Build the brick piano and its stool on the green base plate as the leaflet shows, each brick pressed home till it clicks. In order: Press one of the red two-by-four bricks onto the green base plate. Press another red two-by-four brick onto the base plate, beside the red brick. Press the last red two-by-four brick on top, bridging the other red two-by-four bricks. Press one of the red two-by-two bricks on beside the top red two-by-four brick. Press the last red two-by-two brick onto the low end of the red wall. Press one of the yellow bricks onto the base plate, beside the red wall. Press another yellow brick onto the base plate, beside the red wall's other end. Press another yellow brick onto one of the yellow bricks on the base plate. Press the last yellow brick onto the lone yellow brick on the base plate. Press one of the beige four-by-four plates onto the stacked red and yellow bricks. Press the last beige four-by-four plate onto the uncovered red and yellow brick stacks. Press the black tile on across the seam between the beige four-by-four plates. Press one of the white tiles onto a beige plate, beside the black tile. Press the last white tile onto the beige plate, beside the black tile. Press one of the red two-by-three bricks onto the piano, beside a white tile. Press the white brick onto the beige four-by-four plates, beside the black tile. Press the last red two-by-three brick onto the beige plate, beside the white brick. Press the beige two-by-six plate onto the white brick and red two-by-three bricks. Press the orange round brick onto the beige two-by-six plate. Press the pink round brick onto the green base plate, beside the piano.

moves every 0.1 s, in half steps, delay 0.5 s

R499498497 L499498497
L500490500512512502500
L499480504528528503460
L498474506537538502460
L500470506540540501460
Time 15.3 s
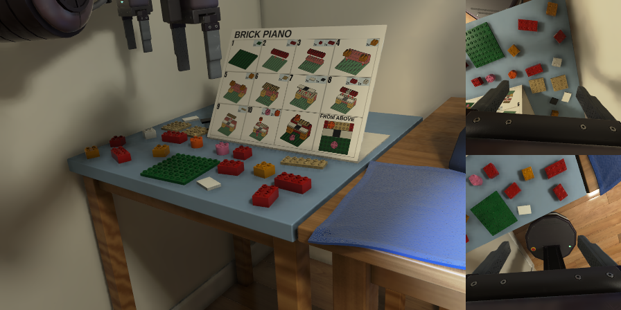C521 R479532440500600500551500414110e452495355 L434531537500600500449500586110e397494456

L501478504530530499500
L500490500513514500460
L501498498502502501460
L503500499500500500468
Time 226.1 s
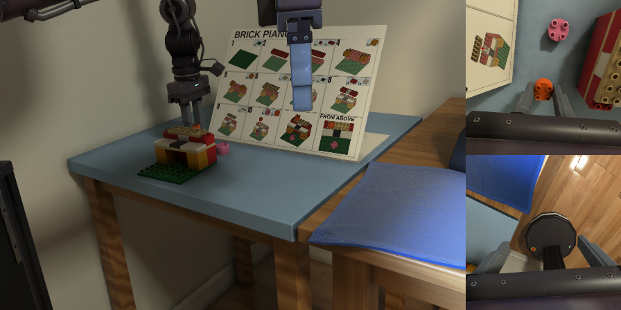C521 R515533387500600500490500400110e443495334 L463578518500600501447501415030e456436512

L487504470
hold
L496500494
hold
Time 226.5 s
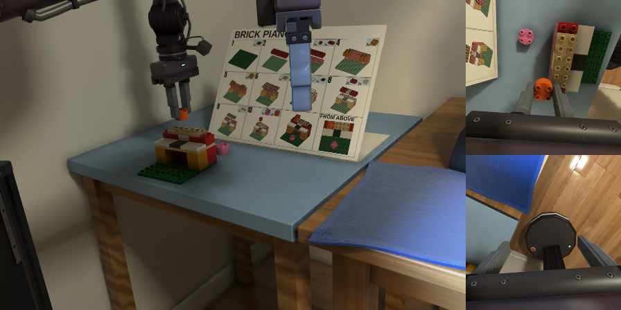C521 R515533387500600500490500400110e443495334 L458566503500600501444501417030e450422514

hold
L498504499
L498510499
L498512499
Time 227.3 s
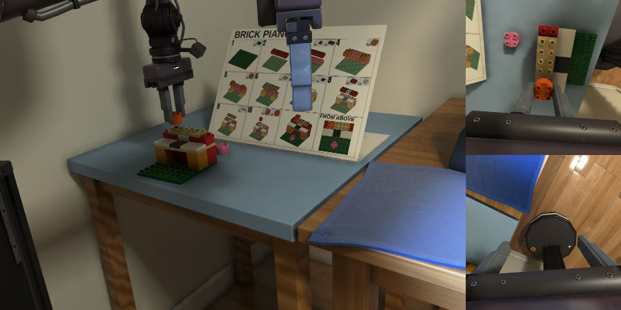C521 R515533387500600500490500400110e443495334 L456567498500600501444500417030e450423514

L499516497
L499520497
L497522497
hold
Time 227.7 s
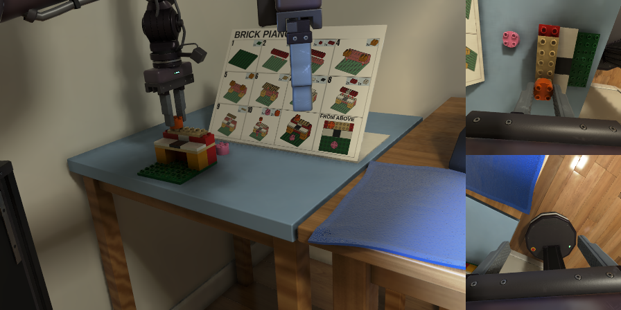C521 R515533387500600500490500400110e443495334 L456569498500600500444500417030e451425514

hold
L497512497
L497506497
hold
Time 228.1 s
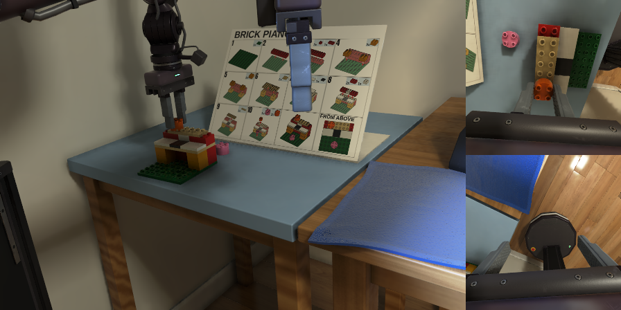C521 R515533386500600500490500400110e443495334 L456570498500600501444501417030e452427514

L497504497
hold
hold
L497500497
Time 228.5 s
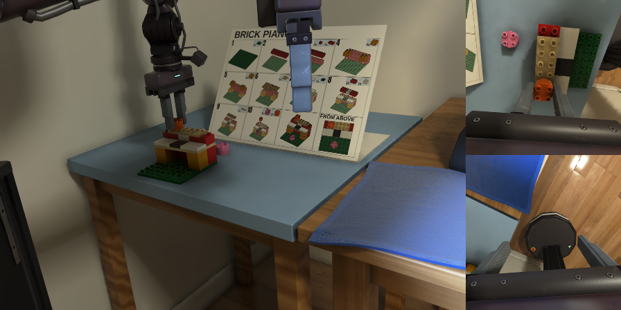C521 R515533387500600500490500400110e443495334 L456571498500600501444501417030e452427514

L497498497500502500513
hold
hold
hold
hold
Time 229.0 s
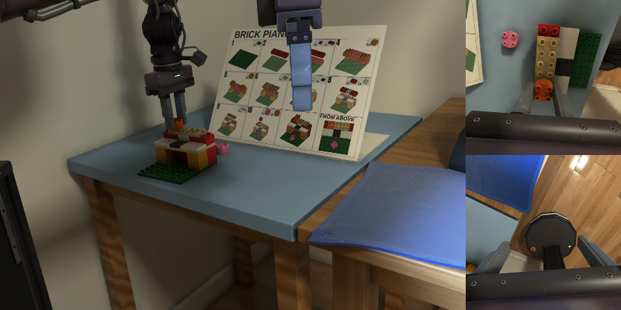C521 R515533387500600500490500400110e443495334 L456571498500600501444501417030e452427514

L498498499
L498498499500500500504
hold
L499494497
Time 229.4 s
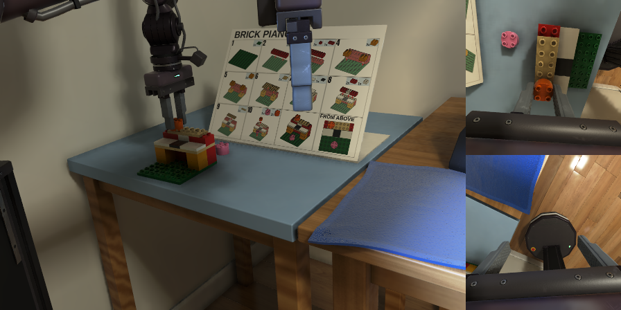C521 R515533387500600500490500400110e443495334 L456571498500600501443501418034e452427514

L501480498
L503462499
L520444504
L541442509
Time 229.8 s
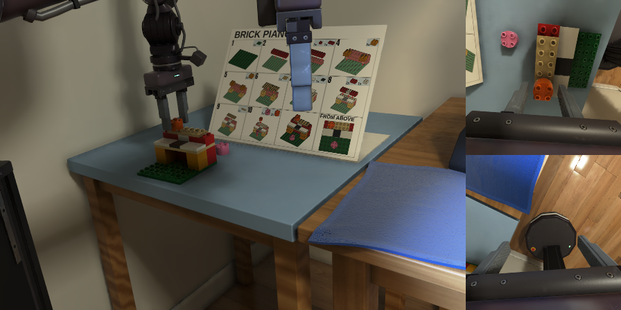C521 R515533387500600500490500400110e443495334 L456571498500600501443501418047e452427514

L567482514500502500500
L580530518
L578564518498502499500
L565576515
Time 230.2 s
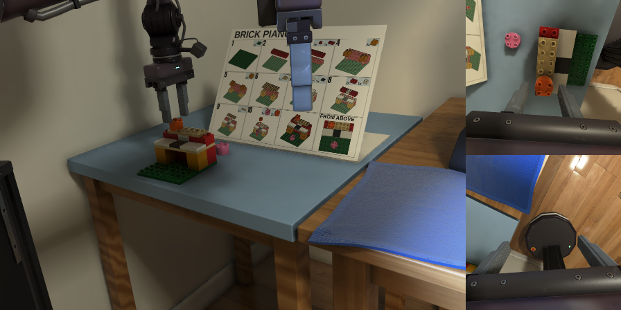C521 R515533387500600500490500400110e443495334 L457565498500600501443501418047e450423514

L542572508500502500500
L520562503
L506546500
L500530500
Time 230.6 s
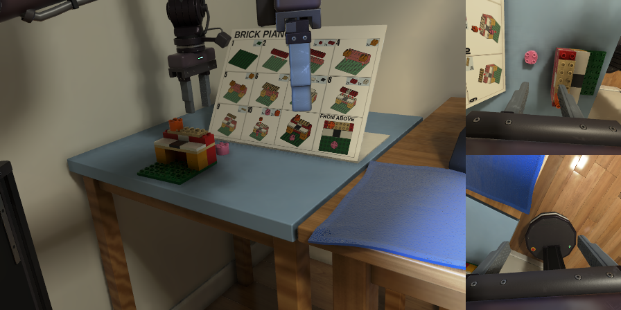C521 R515533387500600500490500400110e443495334 L472565502500600501442501418047e450421514

L498514499
hold
hold
hold
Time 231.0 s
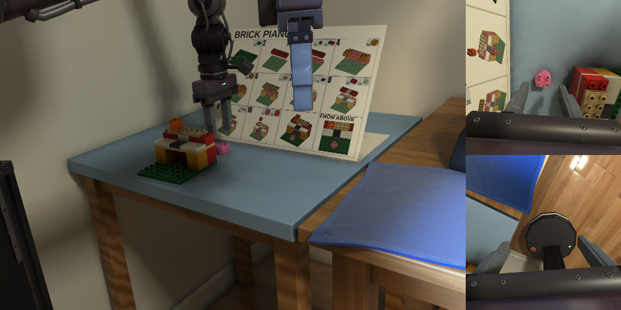C521 R515533387500600500490500400110e443495334 L481580504500600500442500419047e458437511

L499512497e515512492
L499526497e519524487
L501528498e513528487
L496522501500500500460
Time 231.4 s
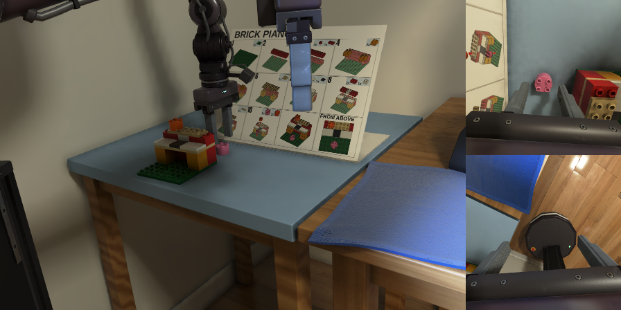C521 R515533387500600500490500400110e443495334 L481583504500600500442500419047e460441510

L496510499500500500460
L499502497500500500460
hold
hold
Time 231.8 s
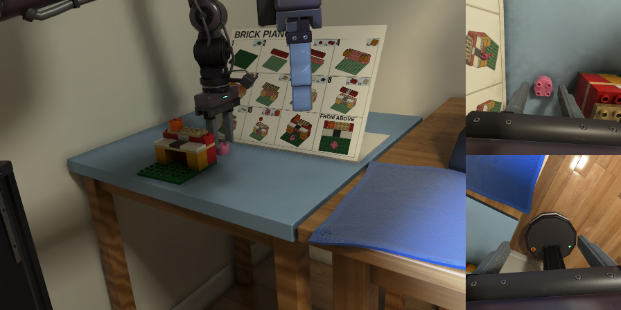C521 R515533387500600500490500400110e443495334 L481587504500600500442500419047e462443508

L498498499500500500463
hold
hold
L497494497
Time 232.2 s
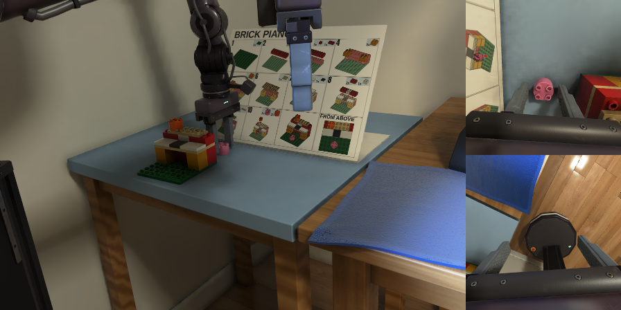C521 R515533387500600500490500400110e443495334 L481589504500600500442500419044e463446507

L497474497501494498500
L497448497501484498500
L490424492500470500500
L482412484500458500500
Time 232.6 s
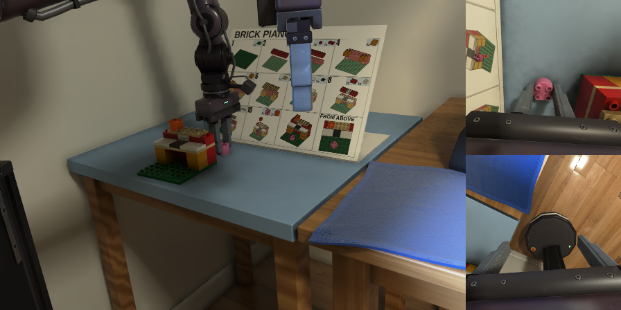C521 R515533387500600500490500400110e443495334 L481589504500600500442500419030e463446507

L467416472500446500500
L455426458500434500500
L440450446499424502500
L432472437499418502500
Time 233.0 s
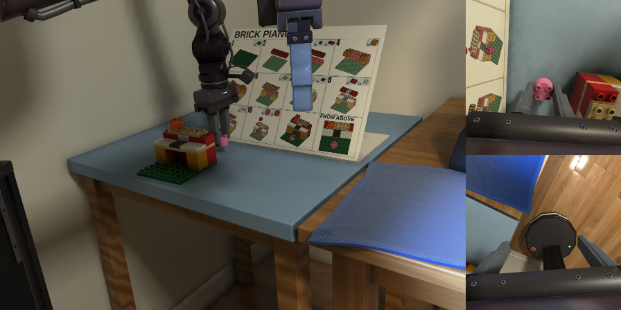C521 R515533387500600500490500400110e443495334 L481582503500600500449500414030e461441509

L427488434500414500500
L427500436500416500500
L437528443500424500500
L448556453500434500500
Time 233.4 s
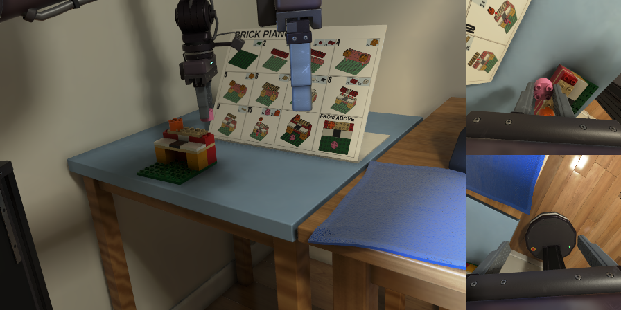C521 R515533387500600500490500400110e443495334 L473565497500600500491501400030e453425514

L466574470500446500500
L480578483501458498500
L491564491501472498500
L495542496500482500500e515538486
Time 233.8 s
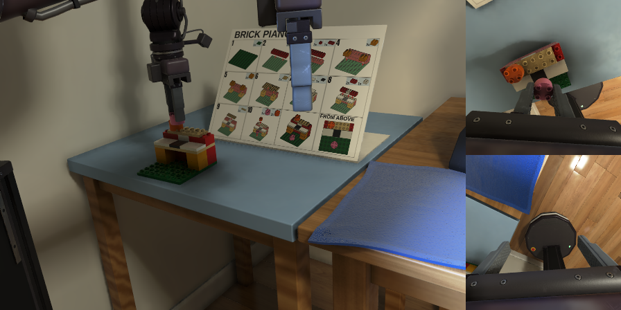C521 R515533387500600500490500400110e443495334 L458564483500600500551500414030e451423514

L499518497
L501504498
hold
hold
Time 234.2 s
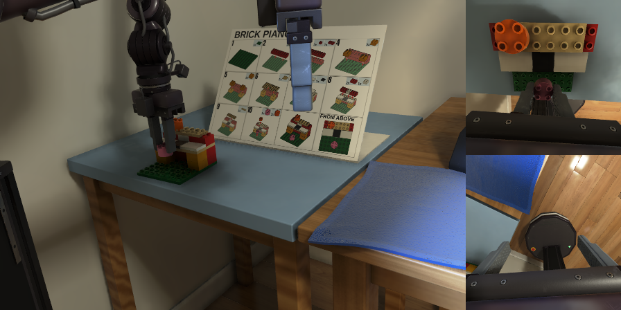C521 R515533387500600500490500400110e443495334 L452580477500600500579500439030e455439511

L499504497
L497508497
L497510497
L498510499
L498510499
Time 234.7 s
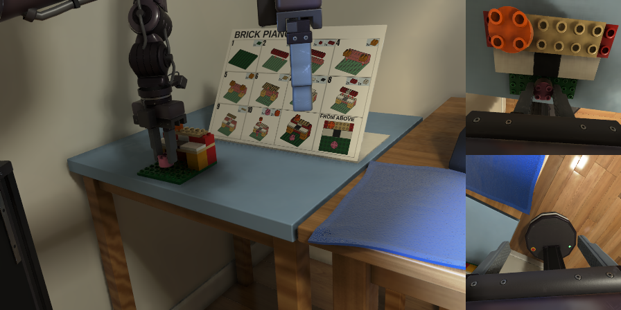C521 R515533387500600500490500400110e443495334 L452584477500600500582500443030e457445509

L498508499
L498512499
L498516499
L498520499
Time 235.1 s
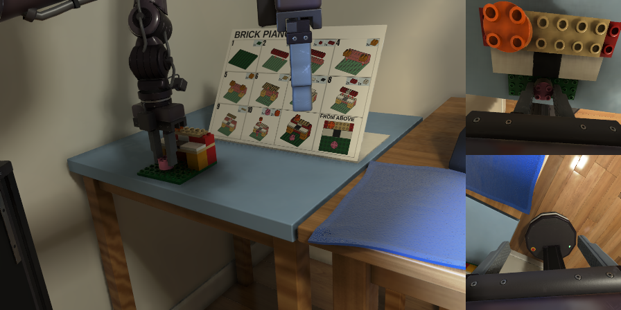C521 R515533387500600500490500400110e443495334 L451585477500600500582500443030e457446509

L498520499
L498522499
hold
L498512499
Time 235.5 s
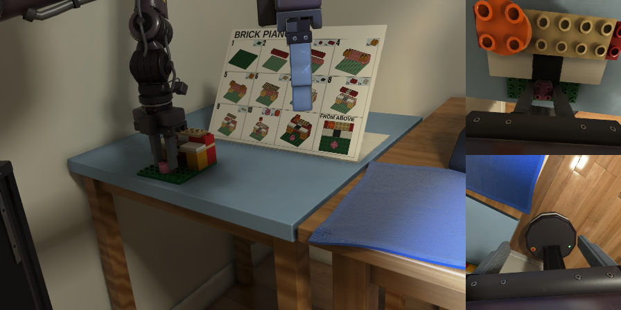C521 R515533387500600500490500400110e443495334 L451588477500600500582500443030e458448508

L498506499
L498504499
hold
hold
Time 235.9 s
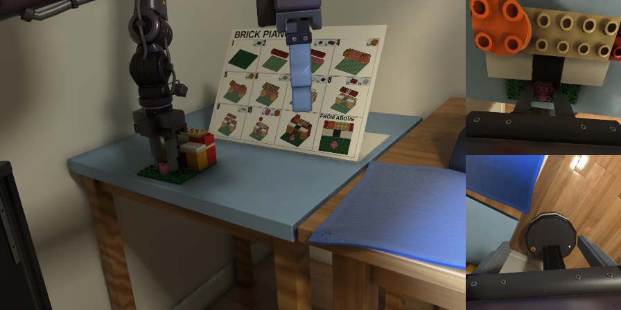C521 R515533387500600500490500400110e443495334 L451588477500600500582500443030e458449507

hold
L498500499
L498498499500500500513
hold
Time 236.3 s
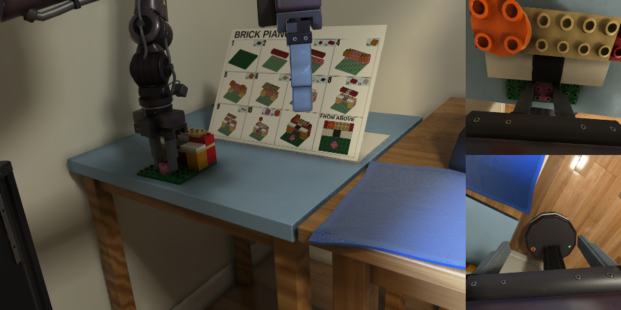C521 R515533387500600500490500400110e443495334 L451588477500600500582500443030e458449507

hold
hold
hold
hold
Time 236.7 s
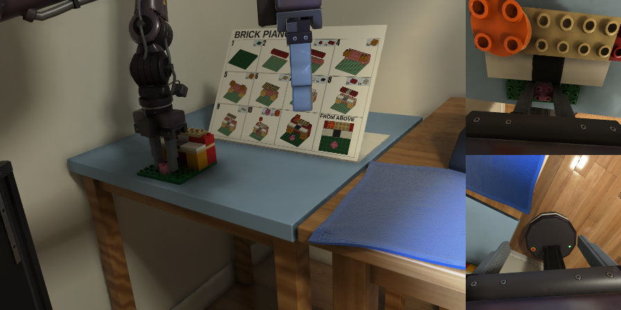C521 R515533387500600500490500400110e443495334 L451588477500600500582500443030e458449507

L501498498500500500504
hold
L498494499
L496476499
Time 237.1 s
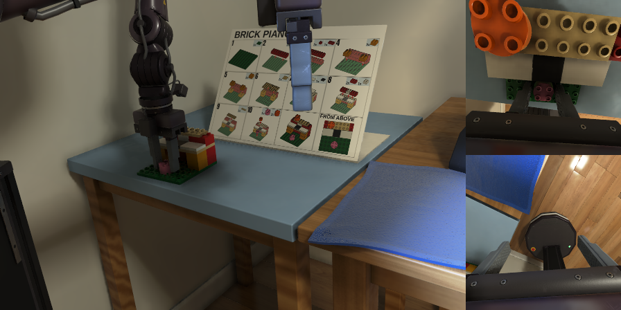C521 R515533387500600500490500400110e443495334 L451588477500600500582500443043e458449507

L498452499
L500420500
L501394503
L504384508
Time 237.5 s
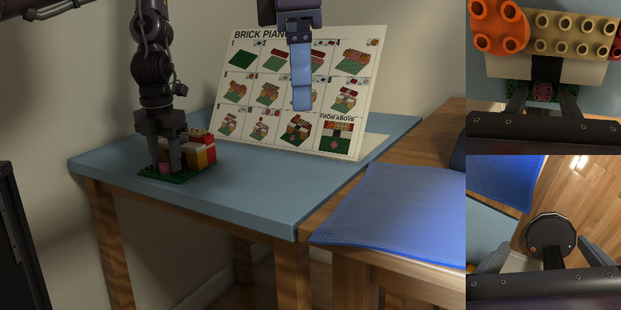C521 R515533387500600500490500400110e443495334 L452588477500600500582500443047e458449508

L507382511
L511396516
L514416521
L513440519
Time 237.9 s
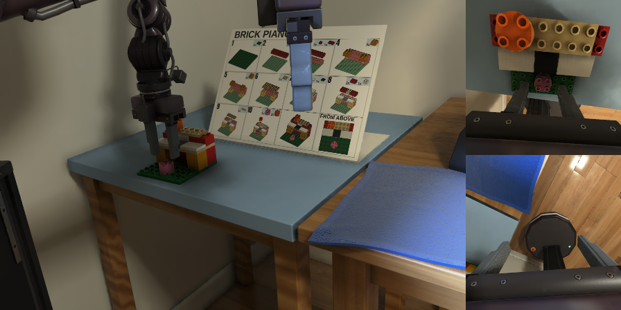C521 R515533387500600500490500400110e443495334 L452578477500600500582500443047e456439511

L506462513e475462494
L503482505
L500494500
hold
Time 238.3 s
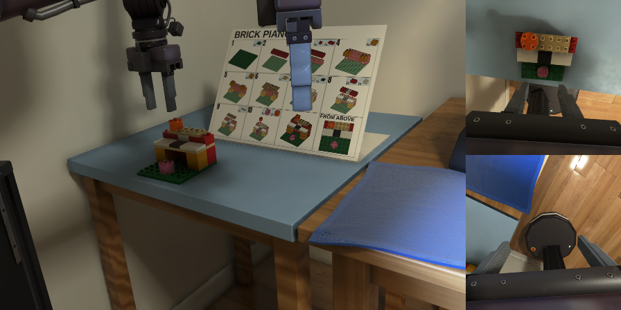C521 R515533387500600500490500400110e443495334 L453553480500600500582500443047e448415514

hold
hold
hold
hold
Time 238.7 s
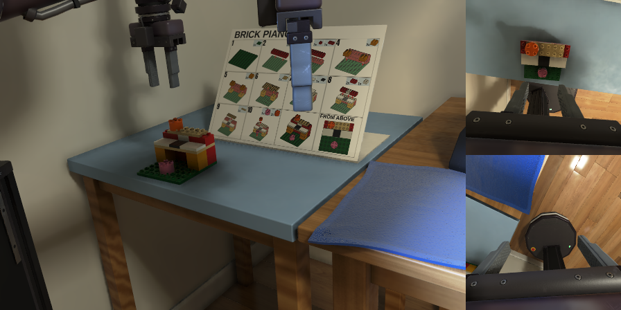C521 R515533387500600500490500400110e443495334 L456544483500600500582500443047e442405513

L496500499
hold
hold
hold
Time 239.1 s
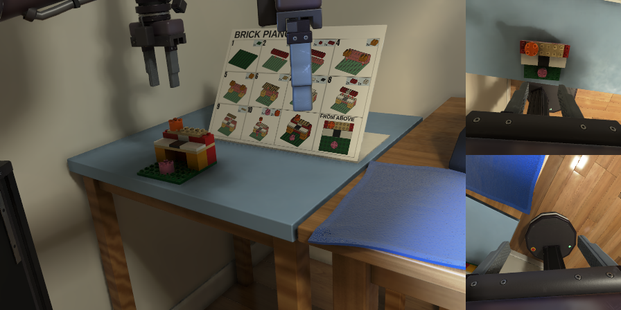C521 R515533387500600500490500400110e443495334 L456544483500600500582500443047e442405513

hold
hold
hold
hold
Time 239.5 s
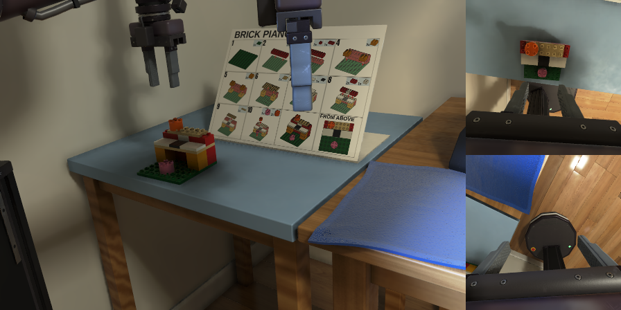C521 R515533387500600500490500400110e443495334 L456544483500600500582500443047e442405513

done
